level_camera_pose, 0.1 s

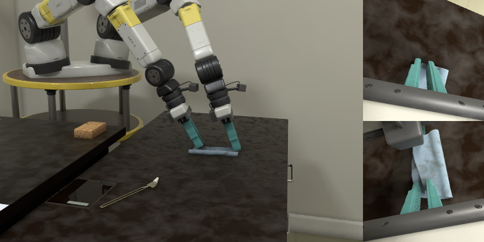R 63 408 1318, 49 87 -5, -11 0 -99, 15. L 184 410 1302, 37 93 -4, -11 0 -99, 15. Camera 433, 0 25 97, 100 -2 0
R516602580549587495489500401015 L546603575537593496489500401015

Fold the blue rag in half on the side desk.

R516603580549587495489500401015 L546603576537593495489500401015
